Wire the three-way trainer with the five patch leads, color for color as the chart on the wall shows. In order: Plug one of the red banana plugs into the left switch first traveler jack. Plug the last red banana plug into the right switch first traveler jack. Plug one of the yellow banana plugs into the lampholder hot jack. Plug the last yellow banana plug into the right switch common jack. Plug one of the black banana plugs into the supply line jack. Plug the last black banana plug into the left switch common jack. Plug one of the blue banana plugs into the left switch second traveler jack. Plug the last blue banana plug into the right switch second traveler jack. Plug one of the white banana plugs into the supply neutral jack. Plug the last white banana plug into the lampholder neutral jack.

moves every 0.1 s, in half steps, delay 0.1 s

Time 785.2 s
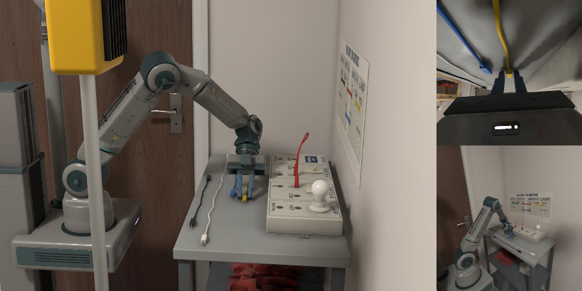C517 R518655626493572431599500490020e460564629

hold
hold
hold
hold
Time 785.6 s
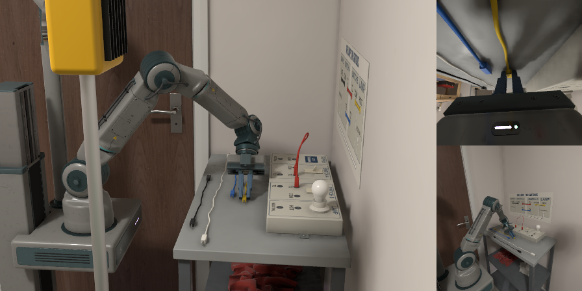C517 R518655626493572431599499490011e460564629

hold
R497484495506506500500
R494468492515514500500
R492452485521520498500
R489448480524524496500
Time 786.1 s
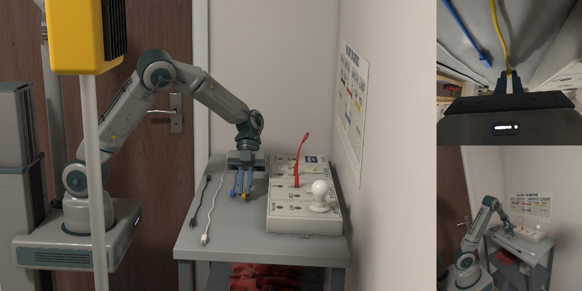C517 R517650625489578438598500482011e456561627

R489450472527528493500
R486456467527530493500
R488462459525528490500
R489468456525528490500
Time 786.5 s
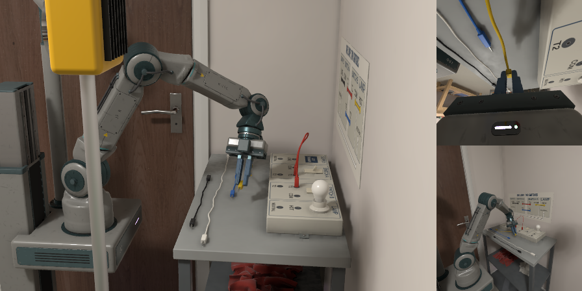C517 R515641618483588456593500463011e447556622

R490474452526528488500
R491480448525528486500
R491484444523528485500
R491488442523528485500
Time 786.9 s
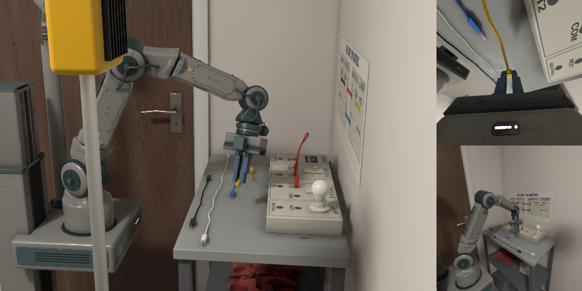C517 R513636608484596475584500446011e439553618

R492492438523528484500
R491494435522528481500
R491494435520528481500
R493496436520528481500
